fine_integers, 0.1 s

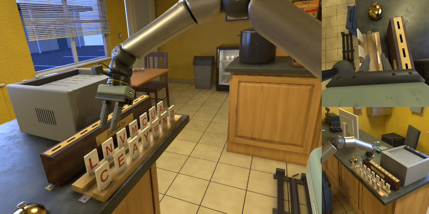R 674 124 134, 1 54 -84, 100 -5 -2, 32. Base. Camera 253 573 405, 44 -83 -35, -89 -45 -7
67443,12418,13400,-19466,-18500,-5450,3180,0,0,0

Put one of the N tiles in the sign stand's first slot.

68215,12925,9596,-19075,-18862,-5568,3180,5,-13,0
